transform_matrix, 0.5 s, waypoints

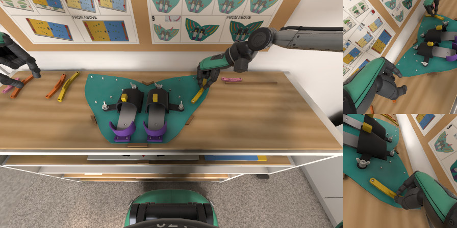R 547 -126 38, 0 3 -100, 51 86 2, 0, tips 15 38 124, 16 54 125, 7 45 63, -10 43 56, -22 42 51. L 417 350 183, 1 0 -100, -85 53 -1, 13, tips 15 -28 124, 15 -67 126, 6 -44 74, -10 -40 66, -22 -39 59. Base. Head 0 43. Camera 174 0 382, 57 0 -82, 0 -100 0
right matrix: -0.860 0.510 -0.003 0.547 0.510 0.860 0.030 -0.126 0.018 0.025 -1.000 0.038; gripper: 0.000; thumb: 0.015 0.038 0.124; index: 0.016 0.054 0.125; middle: 0.007 0.045 0.063; ring: -0.010 0.043 0.056; little: -0.022 0.042 0.051
left matrix: -0.526 -0.850 0.014 0.417 -0.850 0.526 0.001 0.350 -0.008 -0.011 -1.000 0.183; gripper: 0.013; thumb: 0.015 -0.028 0.124; index: 0.015 -0.067 0.126; middle: 0.006 -0.044 0.074; ring: -0.010 -0.040 0.066; little: -0.022 -0.039 0.059
base: 0.000 0.000 0.000
head: 0.000 0.748

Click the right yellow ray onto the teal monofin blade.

right matrix: -0.860 0.510 -0.011 0.546 0.510 0.860 0.021 -0.127 0.021 0.012 -1.000 0.026; thumb: 0.017 0.051 0.120; index: 0.018 0.043 0.121
left matrix: -0.526 -0.850 0.014 0.417 -0.850 0.526 0.001 0.350 -0.008 -0.012 -1.000 0.183; gripper: 0.012; thumb: 0.016 -0.028 0.125; index: 0.015 -0.066 0.126; ring: -0.010 -0.040 0.065; little: -0.021 -0.039 0.059
head: 0.000 0.746
